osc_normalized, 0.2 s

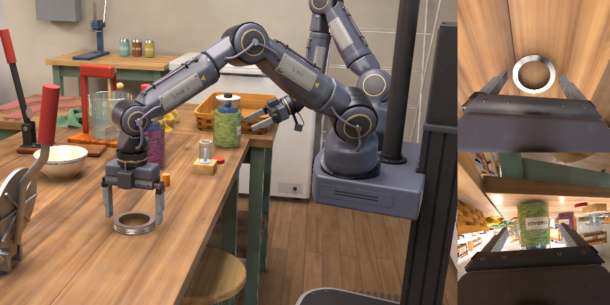R 453 -132 78, 76 50 -42, -55 84 0, 110. L 452 607 30, 0 0 -100, -99 -14 0, 110. Base. Camera -172 1571 530, 37 -88 -29, -92 -39 3

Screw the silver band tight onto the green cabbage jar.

[0.000, 0.000, 0.000, 0.000, 0.000, 0.000, -1.00, -0.005, 0.002, -0.053, 0.000, 0.000, 0.000, -1.00, 0.000, 0.000, 0.000]
